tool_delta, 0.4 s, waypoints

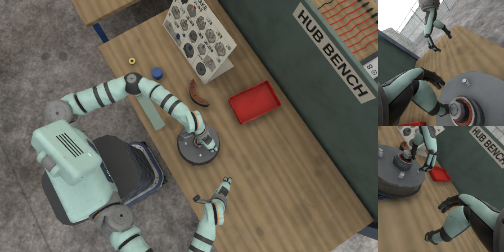R 134 1084 -58, 0 100 0, 63 0 78, 57, tips 13 4 104, 20 73 105, 6 74 106. L 77 1093 123, 0 100 0, -76 0 65, 40, tips 4 -13 103, 20 -66 106, 5 -66 105. Base. Camera 1235, 0 98 19, 100 0 0

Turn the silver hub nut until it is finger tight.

R500499500500500500500t500499500i500500500m500501500 L517509500500501491497t512498500i500500500m500500500 B500500500
